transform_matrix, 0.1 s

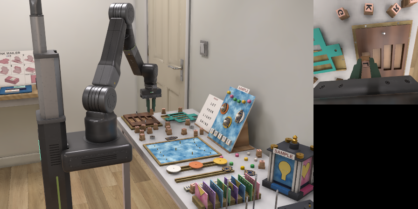R 401 291 72, 0 0 -100, -100 0 0, 19. Base. Camera -217 -1478 653, 33 90 -28, 94 -35 -1
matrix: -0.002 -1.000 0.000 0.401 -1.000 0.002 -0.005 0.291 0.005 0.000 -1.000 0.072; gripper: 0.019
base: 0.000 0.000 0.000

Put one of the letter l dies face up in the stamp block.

matrix: -0.002 -1.000 0.000 0.401 -1.000 0.002 -0.005 0.291 0.005 0.000 -1.000 0.058; gripper: 0.000
